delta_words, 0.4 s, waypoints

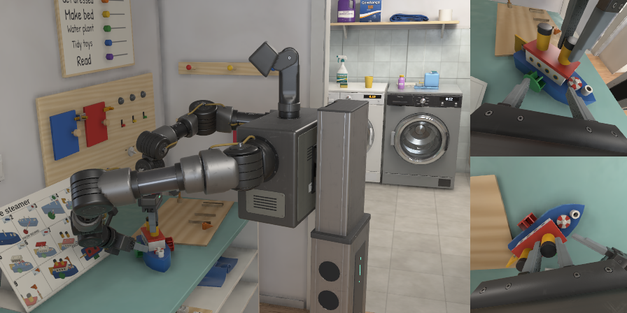R -286 673 1617, 0 100 0, -5 0 -100, 27. L -342 723 1578, 51 53 67, 80 0 -60, 72. Base. Camera 792, -1 26 97, 100 2 0

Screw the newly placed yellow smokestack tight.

R right 0 open 12 B500500500
